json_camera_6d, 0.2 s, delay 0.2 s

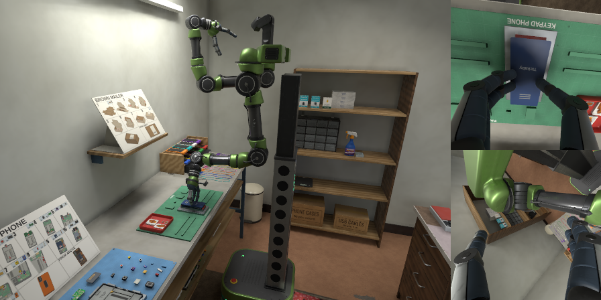R 9 -633 1699, 65 61 46, -63 76 -11, 126, tips 0 -75 146, 12 74 147, -12 74 147. L -181 287 1604, -2 95 31, -29 29 -91, 32, tips 0 25 145, 12 -24 146, -12 -24 146. Base. Camera 1694, 2 -95 -31
{"right": {"position": [0.009, -0.633, 1.699], "rotation": [0.420, 0.218, -0.881, -0.634, 0.765, -0.113], "gripper": 0.126, "thumb": [0.000, -0.075, 0.146], "index": [0.012, 0.074, 0.147], "middle": [-0.012, 0.074, 0.147]}, "left": {"position": [-0.181, 0.287, 1.604], "rotation": [0.958, 0.111, -0.264, -0.285, 0.295, -0.912], "gripper": 0.032, "thumb": [0.000, 0.025, 0.145], "index": [0.012, -0.024, 0.146], "middle": [-0.012, -0.024, 0.146]}, "base": [0.000, 0.000, 0.000]}

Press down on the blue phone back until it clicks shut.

{"right": {"position": [0.006, -0.633, 1.699], "rotation": [0.420, 0.219, -0.881, -0.633, 0.766, -0.112], "gripper": 0.126, "thumb": [0.000, -0.075, 0.146], "index": [0.012, 0.074, 0.147], "middle": [-0.012, 0.074, 0.147]}, "left": {"position": [-0.181, 0.307, 1.610], "rotation": [0.958, 0.109, -0.265, -0.285, 0.299, -0.911], "gripper": 0.003, "thumb": [0.000, 0.006, 0.138], "index": [0.012, -0.010, 0.141], "middle": [-0.012, -0.009, 0.142]}, "base": [0.000, 0.000, 0.000]}
